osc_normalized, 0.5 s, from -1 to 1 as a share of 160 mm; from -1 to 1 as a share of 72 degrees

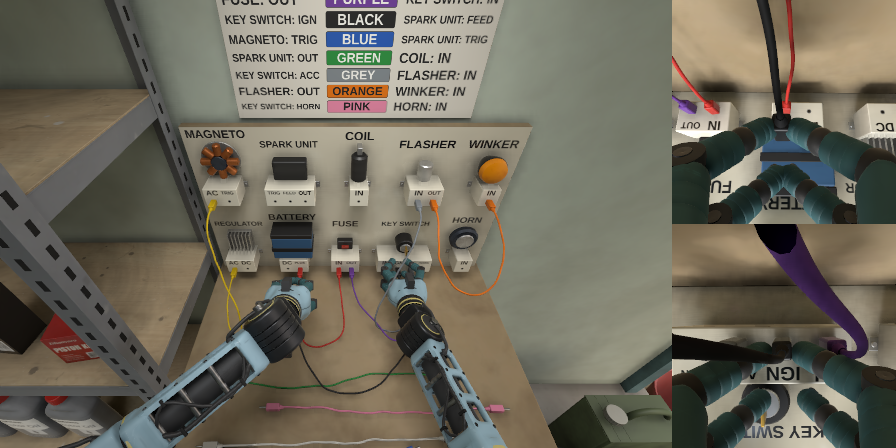R 663 -156 895, 97 0 -26, 0 100 0, 11, tips 18 -14 131, 19 12 130, -19 17 132, -19 -17 131. L 560 88 946, 79 0 -61, 0 100 0, 4, tips 19 9 129, 19 -12 130, -19 -5 131, -19 4 132. Base. Head 0 41. Camera 137 0 1500, 75 0 -66, 0 -100 0

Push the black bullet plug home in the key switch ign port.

[-0.091, -0.005, 0.016, -0.001, 0.053, -0.007, 0.35, -0.003, -0.029, 0.000, 0.000, 0.041, 0.003, 0.000, 0.000, 0.000, 0.000, 0.000, 0.000, 0.062, 0.027, 0.413, -0.002, -0.026, -0.001, 1.00, 0.000, 0.000, 0.000, 0.000, 0.000, 0.000, 0.000, 0.000, 0.000, 0.000, 0.000, 0.000, -0.002, 0.000, 0.000, 0.000, 0.000]
